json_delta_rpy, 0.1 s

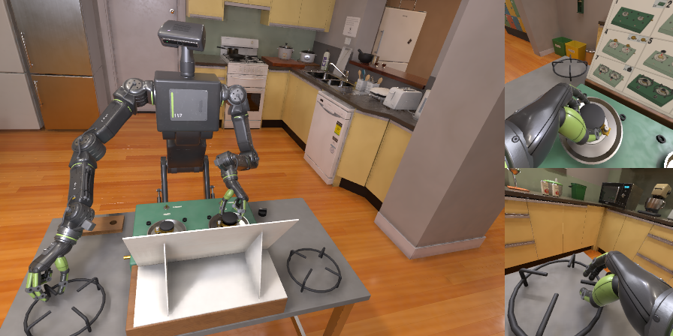R 725 -419 52, 52 11 -85, 56 -80 24, 22, tips 15 29 124, 24 67 125, 6 67 125, -10 40 66, -21 39 59. L 544 116 116, 49 -41 -77, -63 -77 0, 35, tips 16 -13 124, 15 -81 125, 6 -45 62, -10 -43 56, -22 -41 51. Camera 1334 -94 799, -82 28 -50, 26 96 11

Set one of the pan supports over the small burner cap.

{"right": {"position": {"x": 0.3, "y": 0.1, "z": -1.8}, "grip": 0.24}, "left": {"grip": 0.21}}
